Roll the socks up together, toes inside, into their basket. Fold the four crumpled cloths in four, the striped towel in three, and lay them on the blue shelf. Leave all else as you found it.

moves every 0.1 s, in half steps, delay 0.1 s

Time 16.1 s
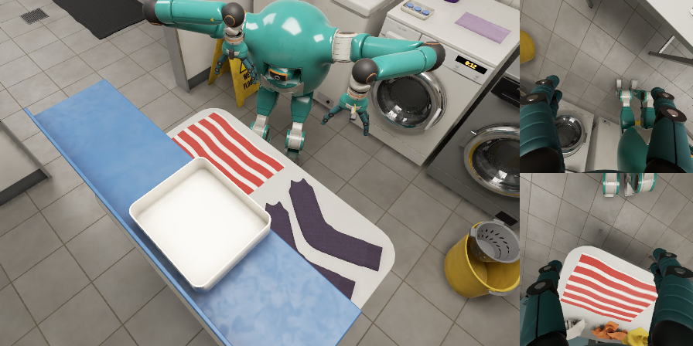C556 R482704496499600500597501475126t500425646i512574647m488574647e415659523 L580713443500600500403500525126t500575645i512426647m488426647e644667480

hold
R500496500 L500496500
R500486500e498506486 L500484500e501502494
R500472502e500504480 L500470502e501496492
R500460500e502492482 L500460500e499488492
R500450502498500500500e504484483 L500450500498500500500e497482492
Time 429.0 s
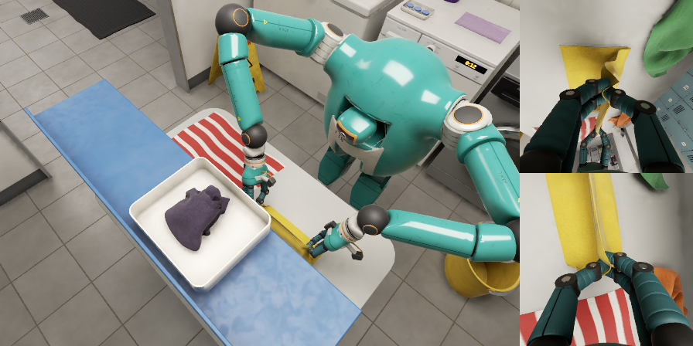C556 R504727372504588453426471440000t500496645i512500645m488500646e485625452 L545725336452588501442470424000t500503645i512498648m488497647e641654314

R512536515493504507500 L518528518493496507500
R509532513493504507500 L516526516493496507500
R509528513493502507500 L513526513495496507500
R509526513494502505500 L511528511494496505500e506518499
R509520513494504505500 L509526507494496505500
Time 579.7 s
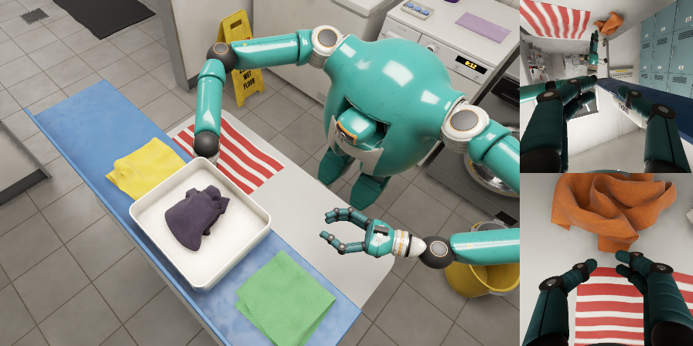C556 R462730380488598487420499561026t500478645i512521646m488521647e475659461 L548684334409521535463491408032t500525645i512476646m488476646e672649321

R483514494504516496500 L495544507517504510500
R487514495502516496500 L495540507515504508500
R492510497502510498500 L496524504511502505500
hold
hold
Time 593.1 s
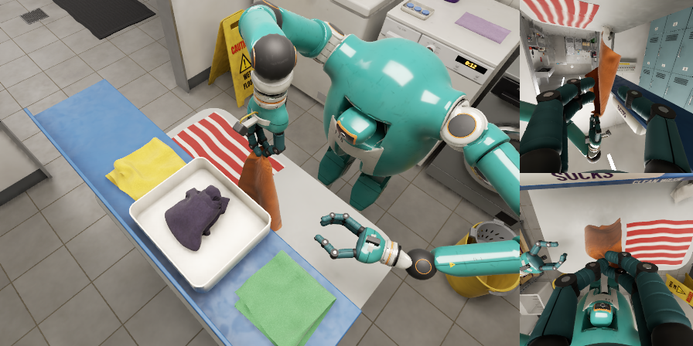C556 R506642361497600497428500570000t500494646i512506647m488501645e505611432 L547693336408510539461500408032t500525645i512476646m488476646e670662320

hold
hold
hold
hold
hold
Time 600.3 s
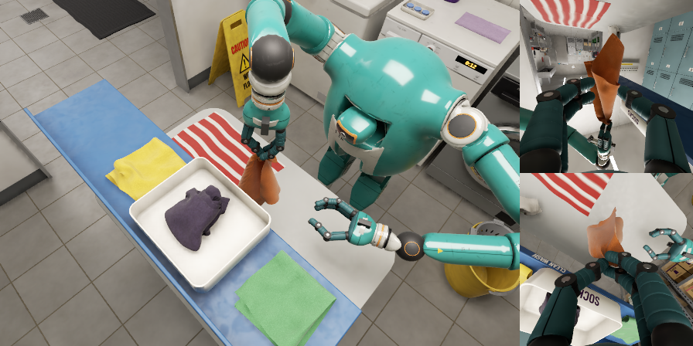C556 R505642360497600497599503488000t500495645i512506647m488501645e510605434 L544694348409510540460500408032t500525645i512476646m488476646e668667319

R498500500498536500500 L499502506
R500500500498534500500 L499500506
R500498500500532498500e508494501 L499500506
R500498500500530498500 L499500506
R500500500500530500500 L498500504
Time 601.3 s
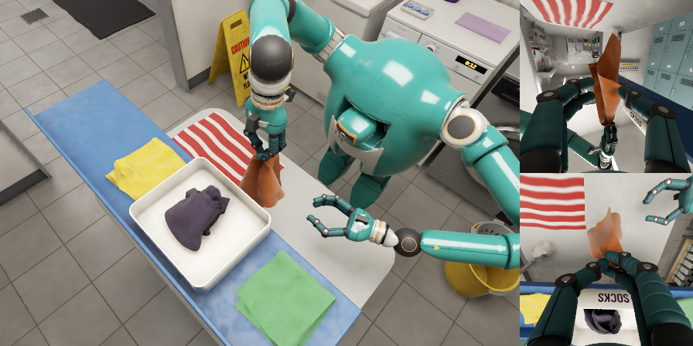C556 R504642360497600497577500436000t500495645i512506647m488501645e512603434 L543695350409510540460500408032t500525645i512476646m488476646e668669319

R500500500500524500500t500528480 L500500504
R500500500498520500500t500520485m500488493 L498500504
Rt500515488i500487492
Ri500487493
Rt500516488i500486492m500487493
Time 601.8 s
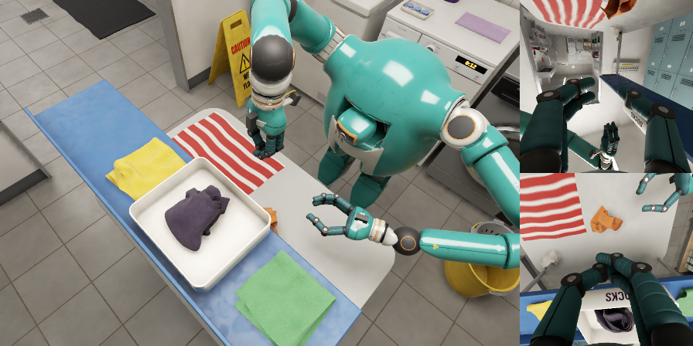C556 R504642360496600496566499425000t500509639i512494641m488494641e513602434 L543695351409510540460500408032t500525645i512476646m488476646e668670319

Rt500486507i500510505m500510505
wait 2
Rm500508504
Rt500488506m500509504
Rt500488505i500508503
Rt500487505
hold
Ri500509503
Rt500487505m500510503
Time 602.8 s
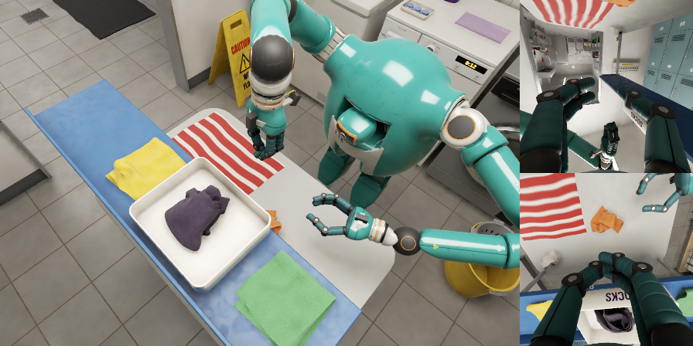C556 R504642360496600496566499425000t500505639i512497644m488496643e513602434 L543695351409510540460500408032t500525645i512476646m488476646e668669319

Rm500510504
Rt500487505i500510504m500511504
Rt500486506
Ri500511504
Rt500486505m500512505
hold
Rt500486505i500512505m500513505
hold
Rt500486506
Rt500485506
Rt500486505m500513506
hold
Ri500513506m500512506
Rt500487504i500512505
hold
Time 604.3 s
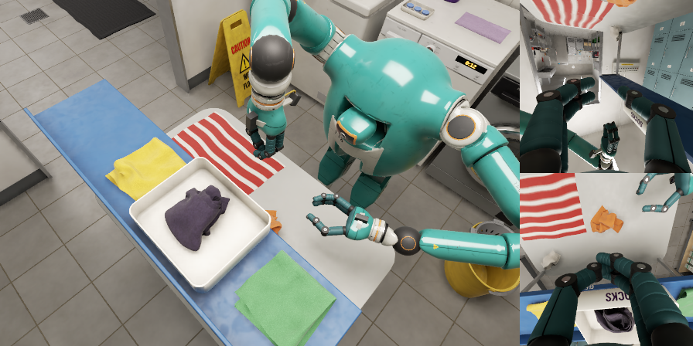C556 R504642360496600496566499425000t500502638i512494642m488494641e513602434 L543695351409510540460500408032t500525645i512476646m488476646e668669319

Rt500488504m500513506
Rt500489504m500513506
R496502504498498500500t500487505i500515507m500515507 L498502500498500498500
R493504513492494501500t500479505i500523507m500523507 L496502496493502493500
R488506519486490502500t500470506i500529507m500528507 L493502495491504487500
R486508524482488504500t500467506i500535508m500534508 L493502495490506485500
R488510523482488504500i500535509m500534509 L493504493490506483500
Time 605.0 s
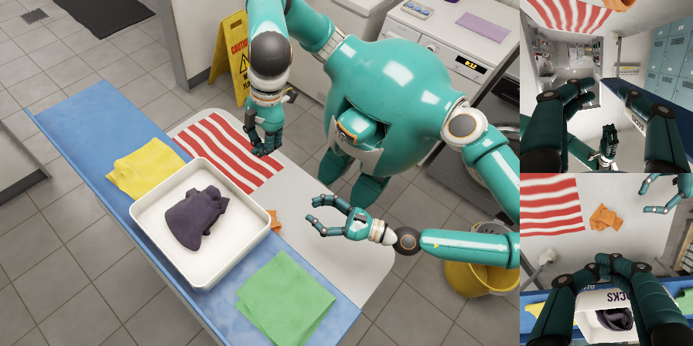C556 R504643361496600492568497427000t500501636i512493640m488493640e509601440 L542695351410515540459498409032t500525645i512476646m488476646e665664318

R490508523482488502500 L493504491488506483500
R488510523482488502500t500493501m500511501 L491506493488506481500
R485514526480486504500t500500501i500503500 L489508493488506481500
R485516528478484504500t500502501i500500499m500501499 L489508493486508479500
R485518530478484504500t500503501i500499499m500499499e470512572 L489508493485508477500
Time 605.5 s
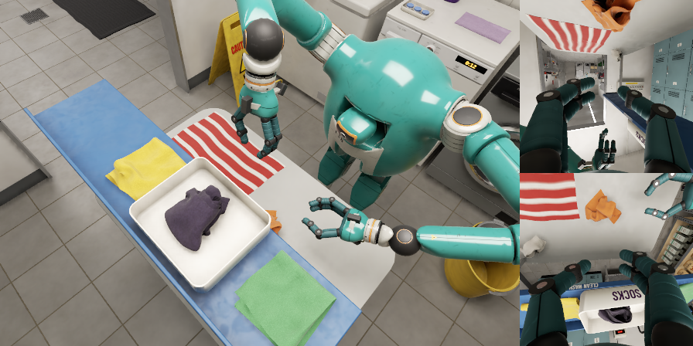C556 R500646368494596473577487438040t500469643i512527649m488527648e499600457 L540697349416534543453496412032t500525645i512476646m488476646e657648316

R485520530476484505500i500499499e472516574 L487508491483508478500
R485522530474482505500t500502501i500499499m500499499e470524578 L487510491483508476500
R485524530472480505500 L485512490481508474500
R485526530472480505500t500501501m500499500 L483512490481510474500
R487532530472480505500t500501500i500499500m500499500 L483516490481510472500
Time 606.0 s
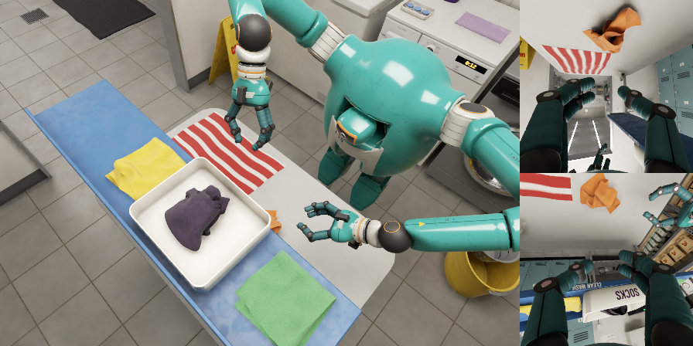C556 R497651376496587451587479456035t500473645i512525647m488525647e491606478 L537700346429557542445494417032t500525645i512476646m488476646e643630319

R489532527470478505500t500501500 L483516490481508472500e421436533
R491532525468478505500t500501500 L481516490481508472500e418440539
R493534525468478505500t500502501 L481518492481510474500
R492536523468478505500 L479518492481510474500
R492540521470478505500t500501500 L479522492483508476500e427484530
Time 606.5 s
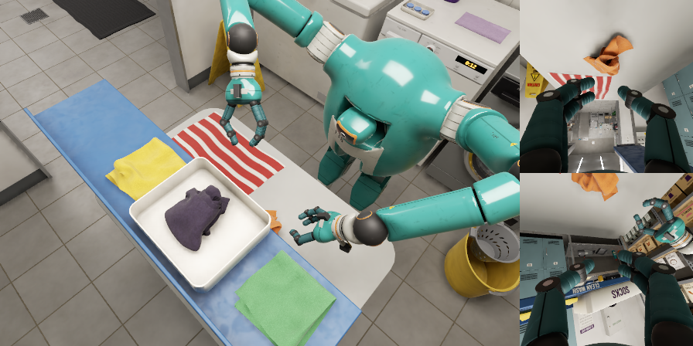C556 R494659382504570428595475481033t500474645i512525647m488525647e487619498 L533705343450579536436494423032t500525645i512476646m488476646e622615327

R494542519470478505500e499544550 L475522495483508478500e436498525
R498544518470478505500 L475526497483508478500
R498538516471480507500e505518524 L474518499486506479500e442506524
R496544517476482505500e496538523 L480528502488506481500e449518516
R497536512478484504500e494548521 L480522500488506485500e457518515
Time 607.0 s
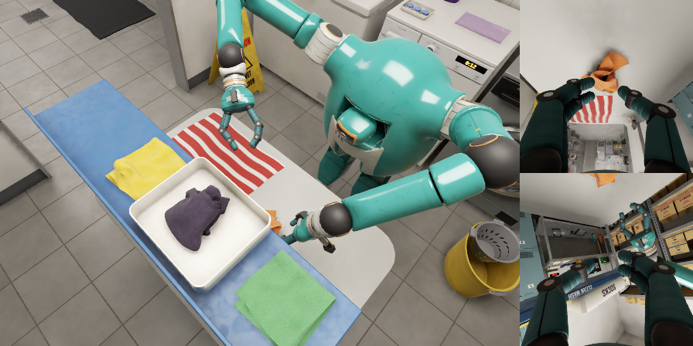C556 R494670387517548414597478507032t500475645i512524647m488525647e487630511 L527712342471592526430498429032t500525645i512476646m488476646e604615335

R497540512480484504500 L482524500490504485500e455522515
R497530510479486506500 L478514500489504487500e461520514
R499534510478486504500 L478518502488506485500e459526515
R501536508478486504500 L478520502490506485500e456530517
R499542508480486504500 L480528502490504485500e456534517
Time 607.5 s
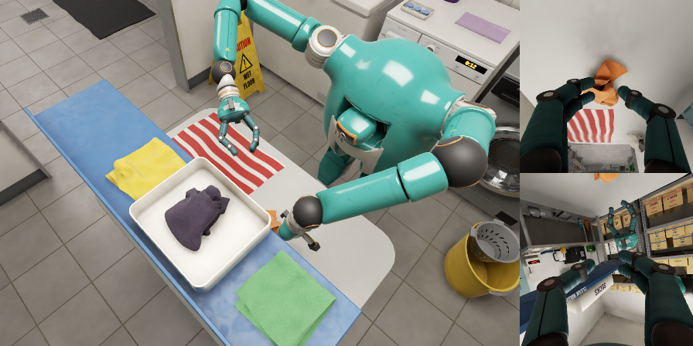C556 R493679391527532409596486523032t500475645i512524647m488525647e485641515 L522717342485597517426500433032t500525645i512476646m488476646e593620339

R499536508478486504500 L478520502491504487500
R499536506480486504500 L480520504491504487500
R499534506482488504500 L480522504491504487500
R501532506482490504500 L480520502491504489500e466532520
R502534504484490504500 L482520502493506489500e470538515
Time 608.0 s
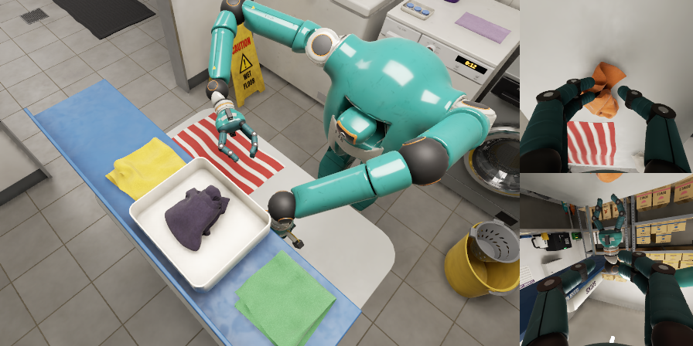C556 R493687392537518409593494536032t500475645i512524647m488525647e483652514 L517723342498600509424505435032t500525645i512476646m488476646e582628345

R502526502488492503500 L488514501495504490500e477530513
L492504501e491512507
R502502502 L498502500498500500500
hold
hold
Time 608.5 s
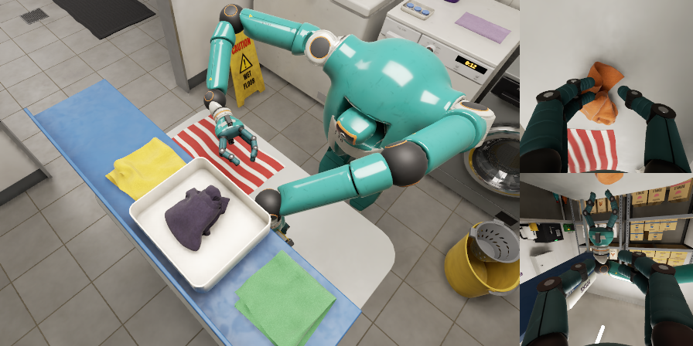C556 R494693393542510410591500542032t500475645i512524647m488525647e482659513 L514727343506600504422507437032t500525645i512476646m488476646e577634348

L498506496500502500500t500498500i500501500m500501500
L493514493500504502500t500494498i500504499m500504499
L491522493498506502500t500498500i500501500m500501500
L491524493498508502500t500501500
L491528493498510502500m500499501
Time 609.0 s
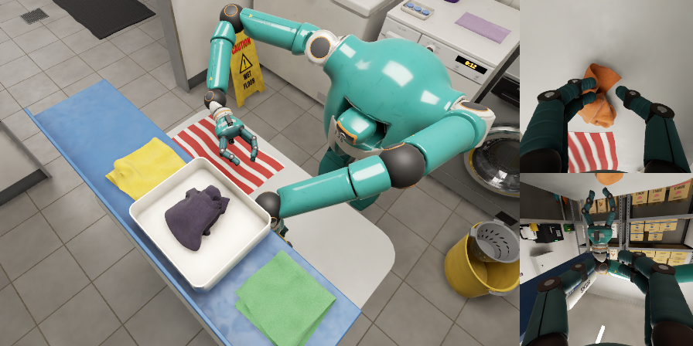C556 R494693393542510410591500542032t500475645i512524647m488525647e482659513 L513728342505600504421506439027t500522645i512478646m488478646e576636348

L493530495498510502500
L498532498498508502500
L502532500
L504530502
L507526505
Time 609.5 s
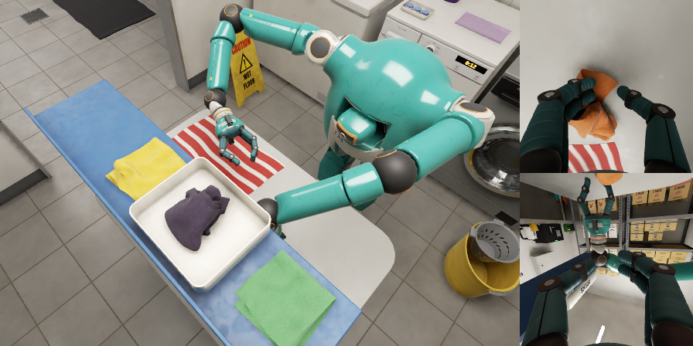C556 R494693393542510410591500542032t500475645i512524647m488525647e482659513 L512737340503600502416504445030t500524645i512477646m488477647e575642348

L509518507
L511512509
hold
hold
L500500500
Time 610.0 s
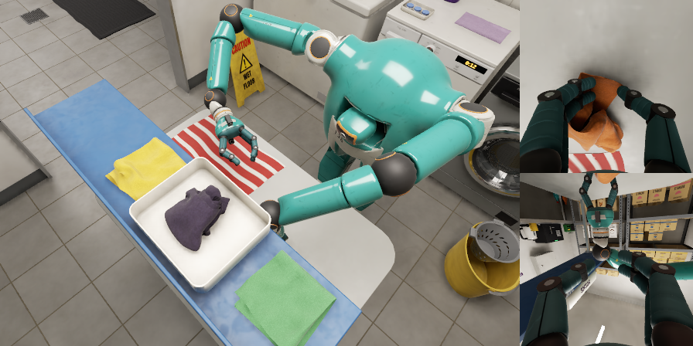C556 R494693393542510410591500542032t500475645i512524647m488525647e482659513 L514742342503600502416504445030t500524645i512477646m488477647e575643347

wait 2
L500502500
L500504500
hold
L500502500
L500504500
hold
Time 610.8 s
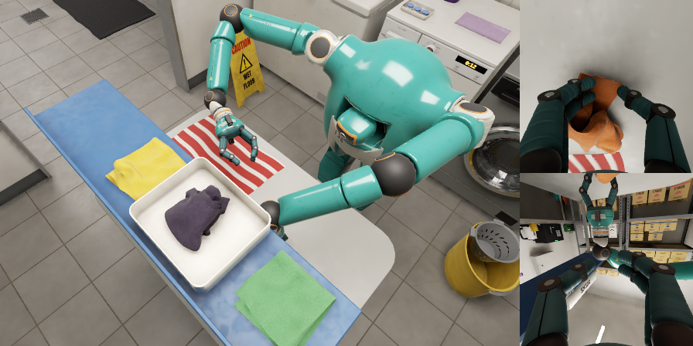C556 R494693393542510410591500542032t500475645i512524647m488525647e482659513 L514742342503600502416504445030t500524645i512477646m488477647e575644347

hold
hold
Lt500496500i500504500m500505500
L502502500
L502504500t500496500i500504500m500505500
L500504500t500496500i500504500m500505500
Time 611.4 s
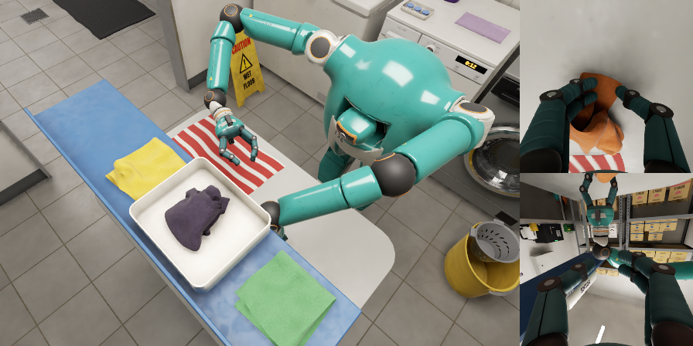C556 R494693393542510410591500542032t500475645i512524647m488525647e482659513 L514743342503600502416504445024t500521645i512480646m488480647e575644347

Lt500496500i500504500m500505500
L500504500t500496500i500504500m500505500
L500506500t500496500i500504500m500505500
Lt500496500i500504500m500504500
Lt500496500i500504500m500504500
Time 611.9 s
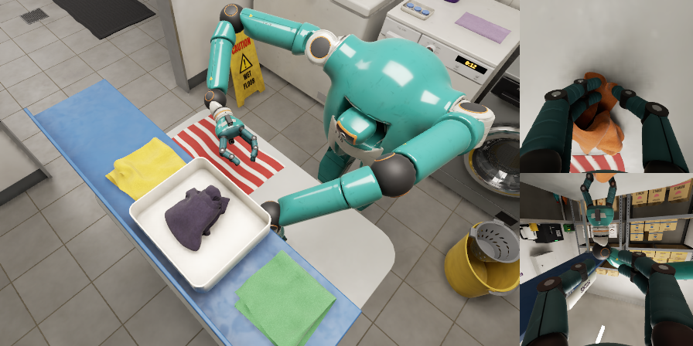C556 R494693393542510410591500542032t500475645i512524647m488525647e482659513 L514743342503600502416504445013t500516645i512485646m488487646e575644347

L500504500t500496500i500504500m500504500
Lt500496500i500504500m500504500
Lt500496500i500504500
Lt500496500i500504500m500504500
Lt500496500i500504500
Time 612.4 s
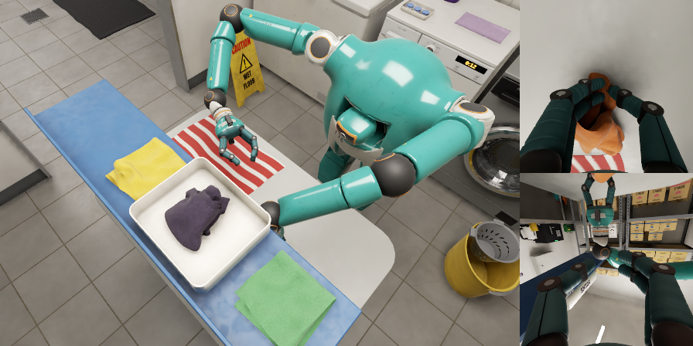C556 R494693393542510410591500542032t500475645i512524647m488525647e482659513 L514743342503600502416504445003t500511645i512491646m488491646e575644347

Lt500495500i500504500m500504500
L502506500t500495500i500504500m500504501
Lt500495500i500505500
L502506500t500494500i500505500m500504500
L502506500t500494499i500506500m500505500
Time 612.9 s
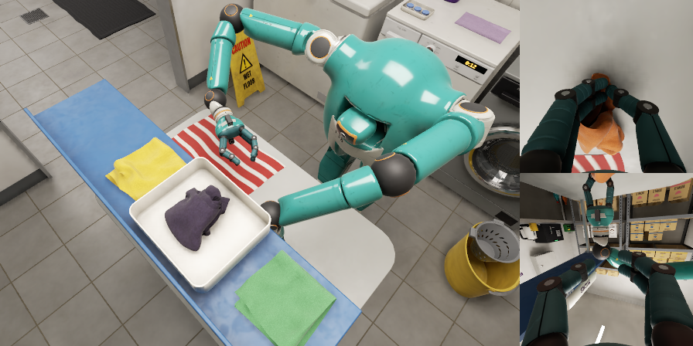C556 R494693393542510410591500542032t500475645i512524647m488525647e482659513 L514743342503600502416503445000t500507646i512494647m488495647e575644347

Lt500486493i500511495m500510495
L502506502t500474484i500521489m500520490
Lt500466476i500527483m500527484
L500504500
Lt500471479m500518488
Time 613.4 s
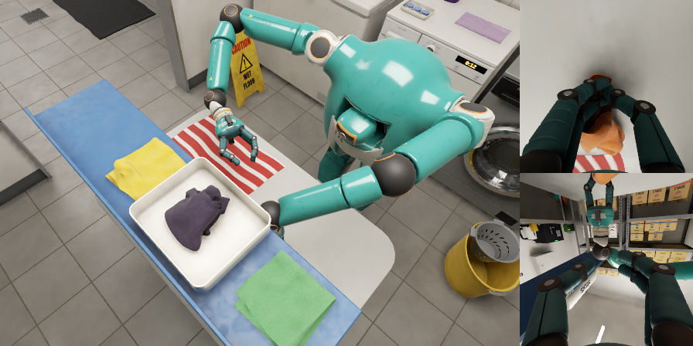C556 R494693393542510410591500542032t500475645i512524647m488525647e482659513 L514743342503600502417504445000t500501644i512496647m488505644e575644347

Lt500474481m500516489
L502504502t500475482
Lm500516490
hold
L502506500
hold
L502504502
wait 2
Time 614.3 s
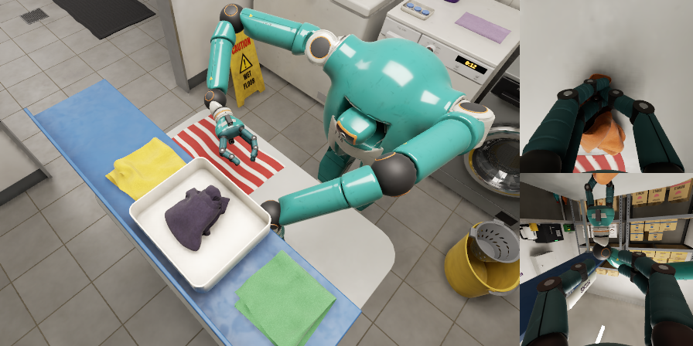C556 R494693393542510410591500542032t500475645i512524647m488525647e482659513 L514743342503600502417503445000t500499643i512496647m488506643e575643347

L502506500
hold
L502504500
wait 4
Lt500479486i500522487m500511493
Lt500500496i500503495m500493500
L502502500t500524502i500481499m500471504
Lt500530503i500478500m500466504
L500498500t500533504i500477501
Li500482501m500480502
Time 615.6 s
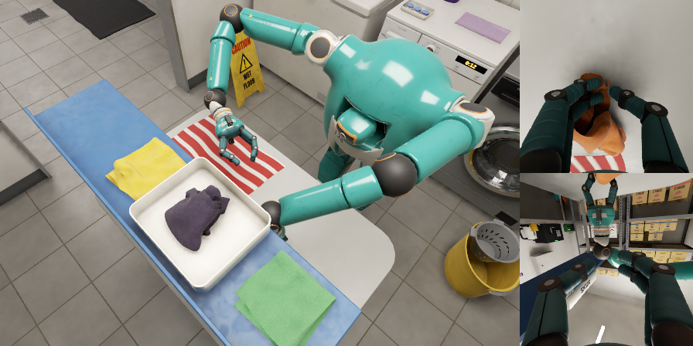C556 R494693393542510410591500542032t500475645i512524647m488525647e482659513 L515743342503600502417504445020t500519645i512481646m488483646e575643347

L500498500t500509500i500488500m500488500
L500498500t500502500i500495500m500495500
L498496500i500499500m500498500
Lm500501500
L500496502i500501500
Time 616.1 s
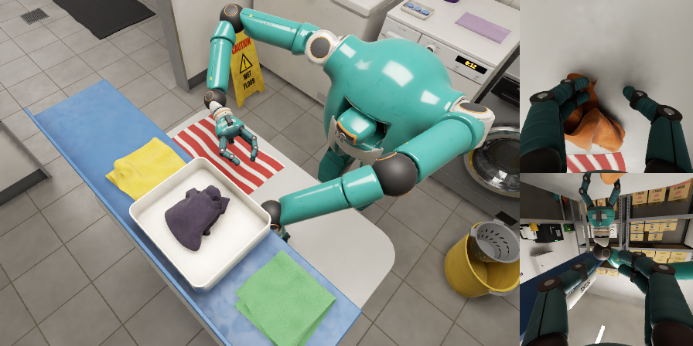C556 R494693393542510410591500542032t500475645i512524647m488525647e482659513 L514742342503600502416504445048t500533645i512468647m488468647e575643347

L502494502i500501500
L500490500
L500488498
L500484498
L500480500
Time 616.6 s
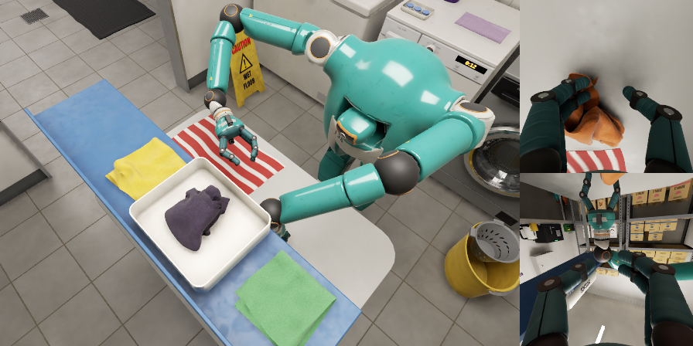C556 R494693393542510410591500542032t500475645i512524647m488525647e482659513 L515740342503600502416504445047t500533645i512469647m488469647e576641347

L500474502
L500472500
L500476500
L500482500
L500488500
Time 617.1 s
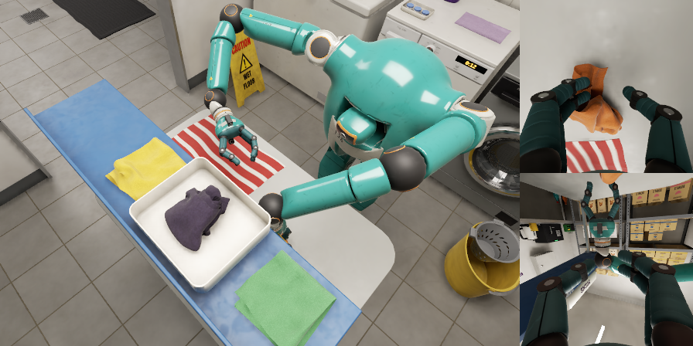C556 R494693393542510410591500542032t500475645i512524647m488525647e482659513 L515733343503600502416504445047t500533645i512469647m488469647e577637347

hold
hold
hold
L504502498500494500500t500496500i500505500m500505500
L506502495500486500500
L507500493500482500500t500495500i500505500m500505500
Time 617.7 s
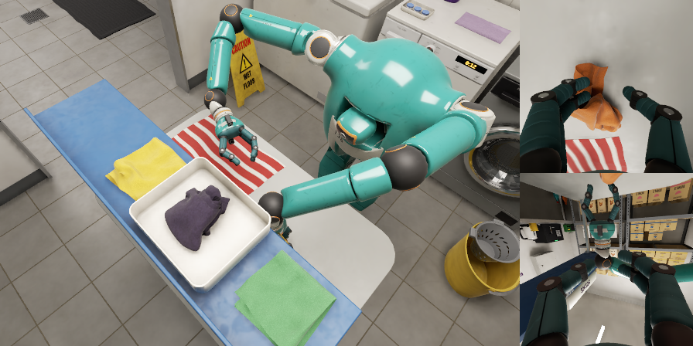C556 R494693393542510410591500542032t500475645i512524647m488525647e482659513 L515732342503600502417504444045t500532645i512469647m488470647e577636347

L507502493500480500500t500495500i500505500m500504500
L508504495500476500500t500499500i500501500m500501500
L508506495502474500500t500493498i500506498m500506498e509506489
L507508493502470500500t500498500i500501500m500502500e509510487
L509510493500468500500t500493499i500505499m500505499
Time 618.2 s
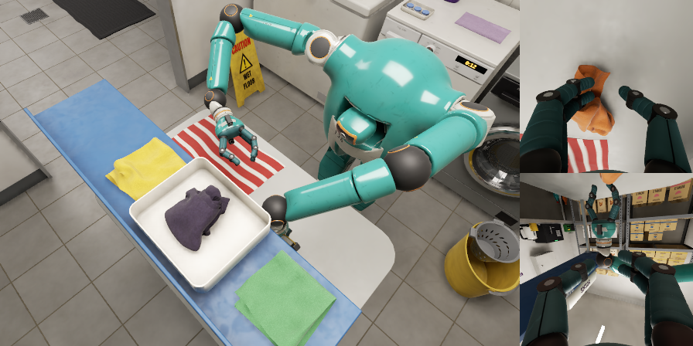C556 R494693393542510410591500542032t500475645i512524647m488525647e482659513 L517733341503600503430504428033t500526645i512476646m488476646e579635345

L508514495500468498500t500489497i500509498m500509498
L504512498502470500500t500502501i500499501m500499501
L504514498502476500500
L504516498500484500500e501512494
L502520500t500503501e501518492
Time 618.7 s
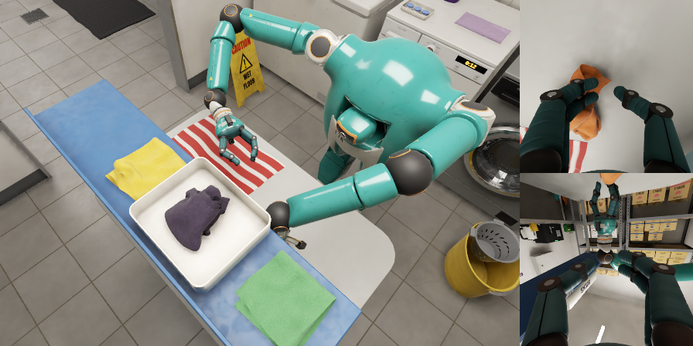C556 R494693393542510410591500542032t500475645i512524647m488525647e482659513 L518736340502600505453505412025t500521645i512479646m488480646e579637344

L502522500i500499500e501518492
L502522500e499518494
L500518502
L500510502
hold
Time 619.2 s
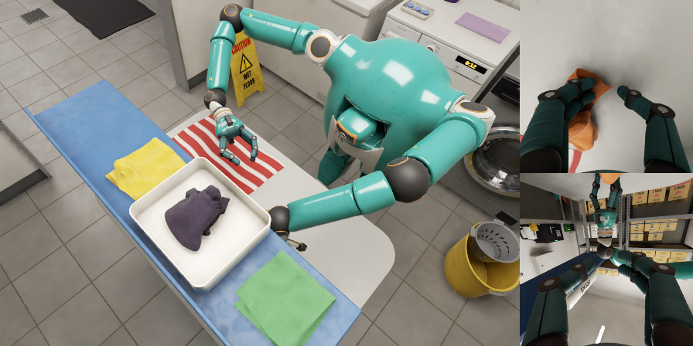C556 R494693393542510410591500542032t500475645i512524647m488525647e482658513 L519741340502600505456505411031t500525646i512477647m488477647e580641342

hold
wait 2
L500502500
hold
hold
L500502500
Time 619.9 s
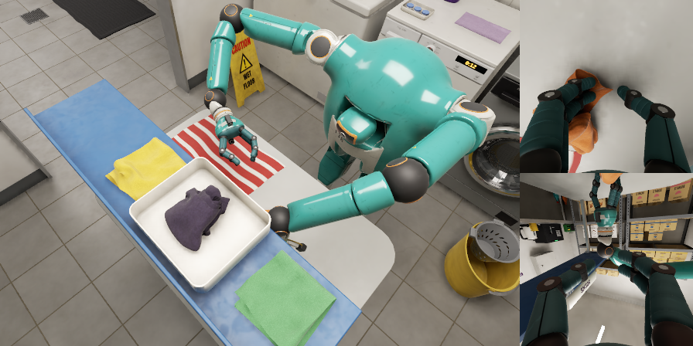C556 R494693393542510410591500542032t500475645i512524647m488525647e482659513 L519742340502600504456505411031t500525646i512477647m488477647e579642342

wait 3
L500502500
L500504500
hold
L500504500
hold
hold
L500506502t500501500
hold
L500504502
hold
Lt500502501
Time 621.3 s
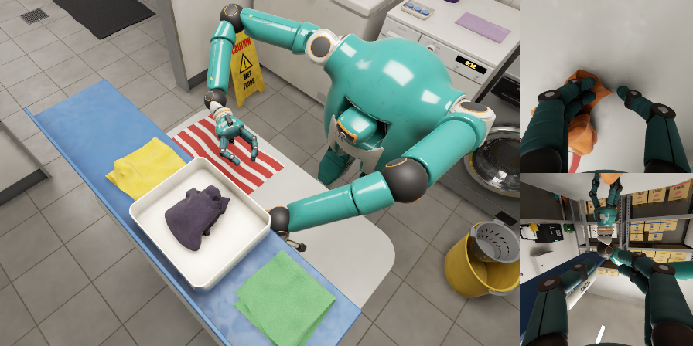C556 R494693393542510410591500542032t500475645i512524647m488525647e482659513 L519743340502600504456504410030t500524645i512477647m488477647e579642343

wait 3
L500504500500500500500
L500504500498500500500
L500504500496500500500
hold
L500504500m500499500
hold
hold
Lt500495500i500505500m500505500
hold
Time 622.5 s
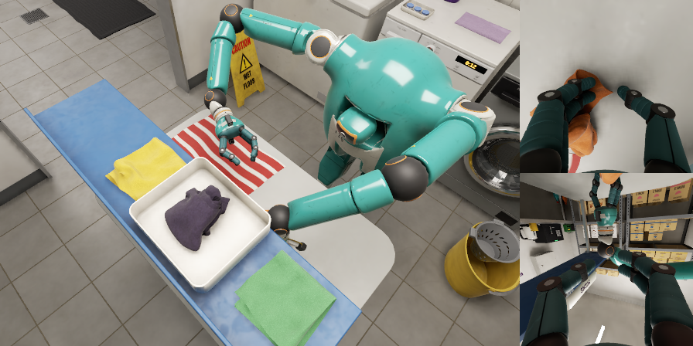C556 R494693393542510410591500542032t500475645i512524647m488525647e482659513 L519743340501600502456503410031t500525646i512477647m488477647e579641343

L500502500t500495500i500505500m500505500
Lt500495500i500505500m500505500
Lt500495500i500505500m500505500
Lt500495500i500505500m500505500
Lt500495500i500505500m500505500
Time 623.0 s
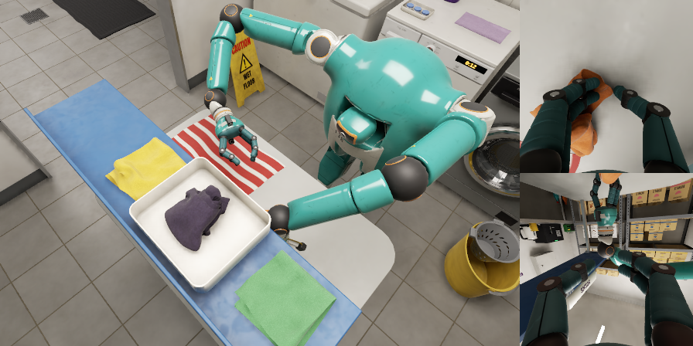C556 R494693393542510410591500542032t500475645i512524647m488525647e482659513 L519743340502600502456502410018t500518646i512483647m488484647e579641343

L500504500t500495500i500505500m500505500
Lt500495500i500505500m500505500
Lt500495500i500505500m500505500
Lt500495500i500505500m500505500
Lt500495500i500505500m500505500
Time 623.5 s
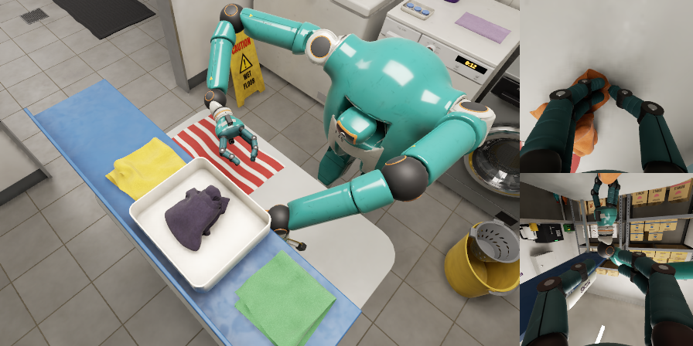C556 R494693393542510410591500542032t500475645i512524647m488525647e482659513 L519743340501600502456502410004t500511646i512490646m488491647e579641343

Lt500495500i500505500m500505500
Lt500494500i500505500m500505500
L502504500t500493500i500506500m500506500
L502504500t500497498i500504499m500504499
L502504502t500484492i500512494m500512494
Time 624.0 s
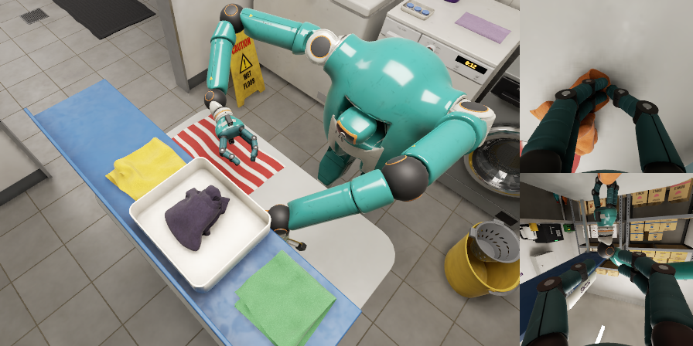C556 R494693393542510410591500542032t500475645i512524647m488525647e482659513 L519742340501600502456502410000t500508647i512494648m488494648e579641343

Lt500472483i500521488m500522488
L500502500t500465476i500527484m500528483
Lt500467477m500527484
Li500523486m500526485
L500502500t500479485i500514491m500522487
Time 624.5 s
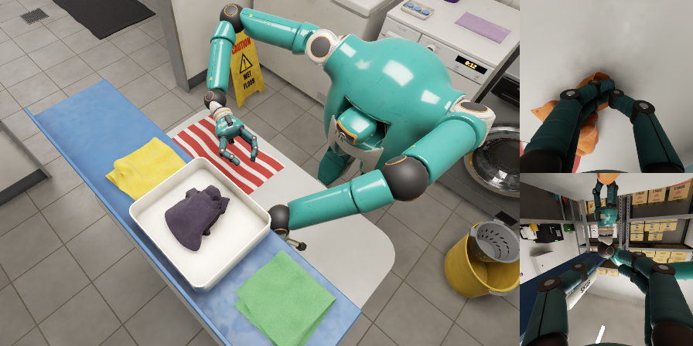C556 R494693393542510410591500542032t500475645i512524647m488525647e482659513 L519743340502600502456503410000t500495641i512506642m488501645e579641343

hold
L500504500
hold
Lt500479484i500515491
hold
Lm500523486
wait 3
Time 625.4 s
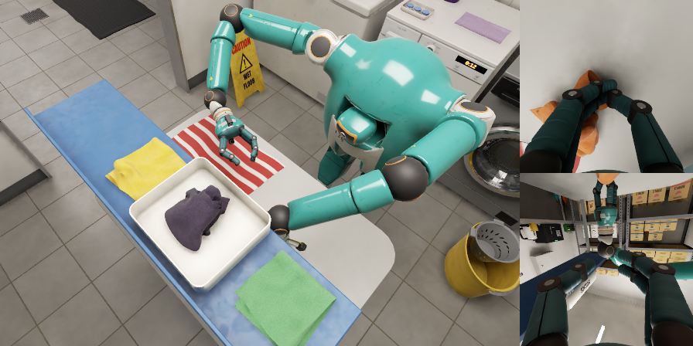C556 R494693393542510410591500542032t500475645i512524647m488525647e482659513 L519743340501600502456502410000t500494641i512506642m488500646e579641343

Lt500480485m500524485
hold
hold
Lt500480485
Li500516490
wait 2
L500502500t500483488i500511493m500520488
L500500500t500500497i500492500m500500496
L500498500t500526504i500473504m500481500
L500496500t500534504i500467503m500474500
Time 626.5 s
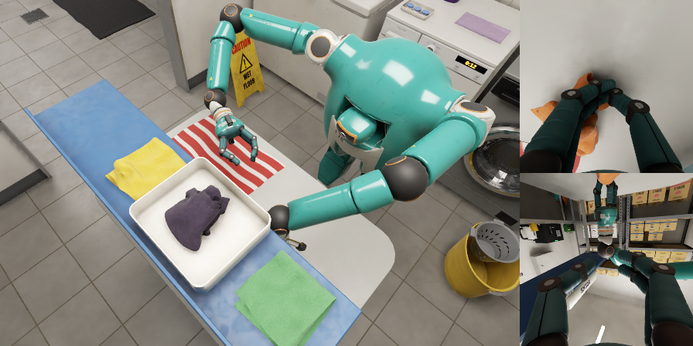C556 R494693393542510410591500542032t500475645i512524647m488525647e482659513 L519743340502600502456503410000t500493640i512503643m488499645e579641343

L500494500t500541507i500472505m500471502
L500494502t500541508m500466504
L500496500t500534503i500497502m500488502
L500496500t500521502i500517496m500519496
L500492500t500524500i500493500m500499500
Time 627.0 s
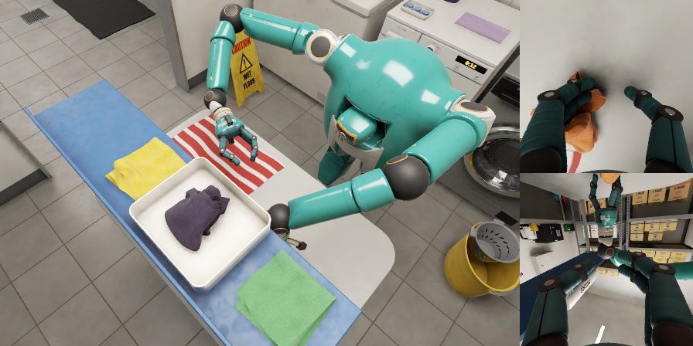C556 R494693393542510410591500542032t500475645i512524647m488525647e482658513 L519741340502600502456503410047t500539646i512478647m488472646e579640343

L500486500t500506499m500493500
L500478500t500491499
L500472500t500485499
L500462500t500487500
L500458500t500489500
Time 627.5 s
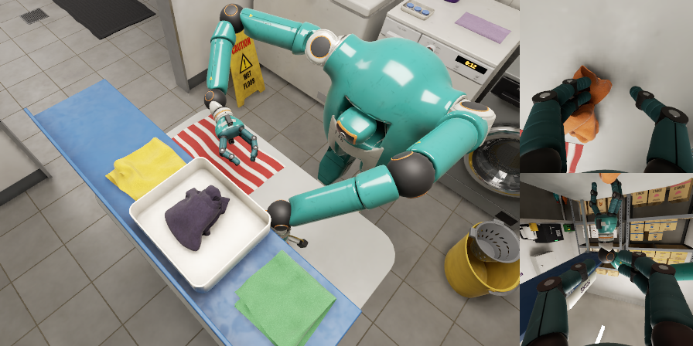C556 R494693393542510410591500542032t500475645i512524647m488525647e482659513 L519737340501600502456502410056t500543646i512471647m488470646e580637343

L502456500t500488498i500512497m500511498
L502462500t500497500i500499500m500500501
L500478500t500494499i500503499m500504500
L500492500t500501501i500494501m500495501
hold
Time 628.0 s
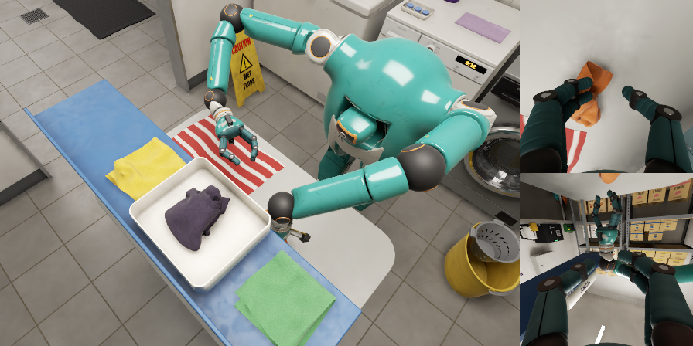C556 R494693393542510410591500542032t500475645i512524647m488525647e482659513 L519727340501600502456502410041t500531645i512473646m488473646e583631343

L500500500
L500502502
L503506510500506500500
L506510517498512502500
L506514521498516502500
